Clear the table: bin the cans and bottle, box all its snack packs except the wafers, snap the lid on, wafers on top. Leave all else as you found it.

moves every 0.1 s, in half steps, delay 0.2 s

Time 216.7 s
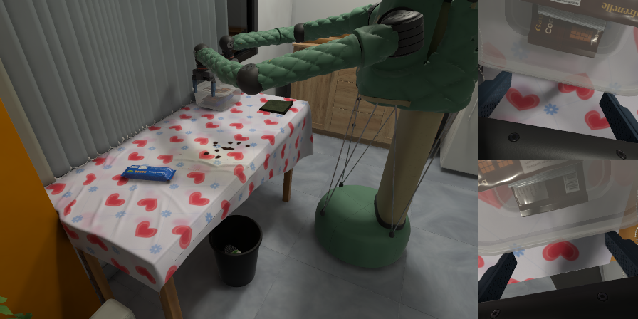C533 R478645696503600505415500552110e592587746 L444645640497600495586500448110e509589532

hold
R500500491 L507502506
R501508493 L505510502
R505508502 L499508494
R510496511 L493494486
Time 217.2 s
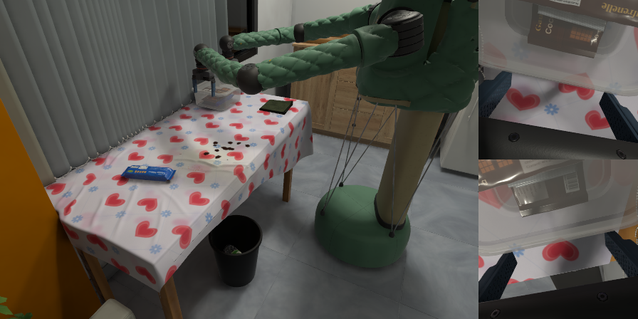C533 R478646696503600505415500552110e593588746 L444646640497600495586500448110e509590532

R510476513 L494474483502500499500
R508456507498500501500 L497454484502500499478e498494510
R510436513494504505500 L493436472504494500500
R515428522488508512500 L492430451508486503500
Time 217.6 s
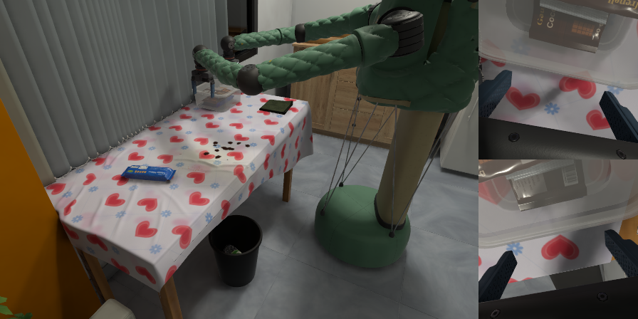C533 R479644698502600504415500552110e595586748 L443644638497600496585500448110e509589529

R518444529482512517500 L490448427512478506500
R519466531479514521500 L490474409514470507500
R520484533477516522500 L489496401516468506500
R519488531475516523500 L488498404517468508500
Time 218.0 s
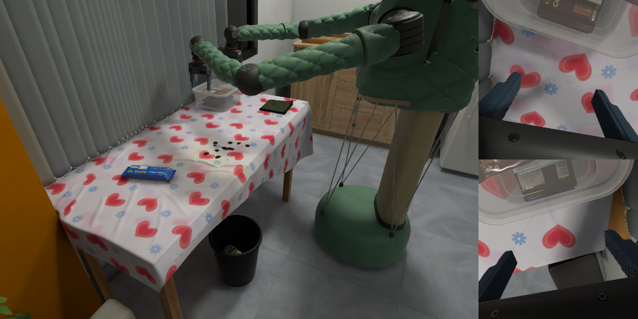C533 R482632703493600494418497557110e606584756 L441632627495600502591506459088e509588513

R521490534475516523500 L487500402517466508500
R520488533475516523500 L489496406516468506500
R518488534475516523500 L490496403516468506500
R520488533475516523500 L489496401517468508500
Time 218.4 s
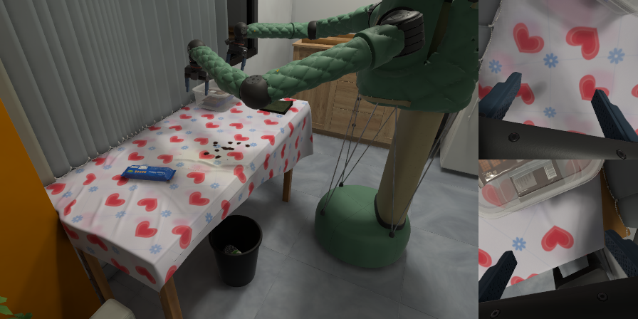C533 R486630711475594479426495567110e623587763 L438632607487598512598515484088e514592490

R520488533477516522500 L489498401517468508500
R520486533477516522500 L486496400517466508500
R517486532477516522500 L487496402517468508500
R517488532479514521500 L489496401517468508500
